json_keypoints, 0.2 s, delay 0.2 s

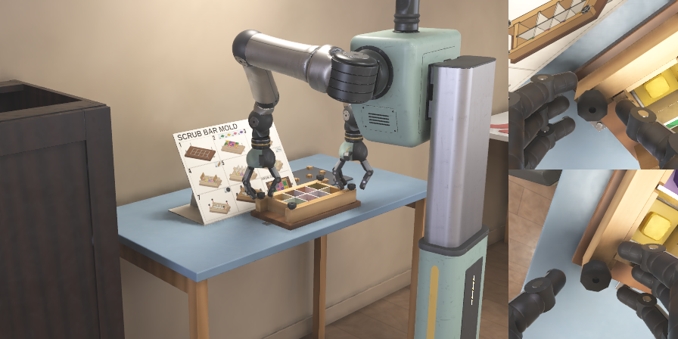R 345 -264 920, 1 -1 -100, 94 34 0, 58, tips 0 -34 144, 23 29 146, 0 42 146, -23 28 146. L 533 -18 919, -1 1 -100, -78 -62 0, 41, tips 0 29 145, 23 -22 146, 0 -29 147, -23 -23 146. Base. Camera -780 1721 1638, 59 -76 -28, -79 -61 -1
{"right": {"points": [343.8, -262.2, 1039.9, 308.3, -276.8, 919.7, 381.5, -250.3, 920.1], "thumb": [0.0, -33.8, 144.4], "index": [23.0, 29.5, 146.1], "middle": [0.0, 41.8, 146.5], "ring": [-23.0, 28.3, 146.3]}, "left": {"points": [534.6, -18.4, 1039.2, 509.6, -36.4, 919.3, 556.9, 1.4, 919.0], "thumb": [0.0, 29.2, 145.0], "index": [23.0, -22.3, 146.4], "middle": [0.0, -29.1, 146.7], "ring": [-23.0, -23.0, 146.1]}, "base": [0.0, 0.0, 0.000]}

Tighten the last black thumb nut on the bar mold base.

{"right": {"points": [343.9, -263.0, 1055.5, 309.0, -277.5, 935.4, 380.9, -251.3, 935.7], "thumb": [0.0, -35.6, 144.2], "index": [23.0, 32.2, 146.4], "middle": [0.0, 39.7, 146.7], "ring": [-23.0, 32.5, 146.3]}, "left": {"points": [534.4, -18.5, 1039.2, 512.2, -34.4, 919.3, 554.0, -0.9, 919.1], "thumb": [0.0, 26.5, 144.9], "index": [23.0, -24.6, 146.8], "middle": [0.0, -25.2, 146.7], "ring": [-23.0, -24.1, 146.1]}, "base": [0.0, -0.1, 0.000]}
